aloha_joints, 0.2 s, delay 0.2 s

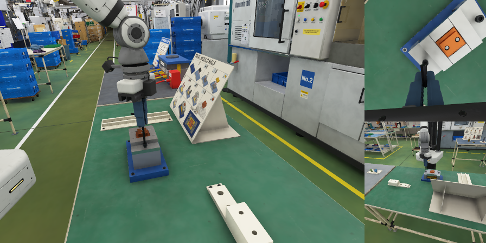R joints -31 22 113 0 45 -130, 466 245 163, 0 0 -100, 33 94 0, 5. Torso joints 512. Base. Camera 598 -315 405, -4 91 -40, 100 2 -4
[-0.543, 0.379, 1.972, 0.001, 0.786, -2.265, 0.05, 0.512, 0.000, 0.000, 0.000]

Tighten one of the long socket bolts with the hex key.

[-0.543, 0.377, 1.978, 0.000, 0.776, -1.301, 0.00, 0.512, 0.000, 0.000, 0.000]
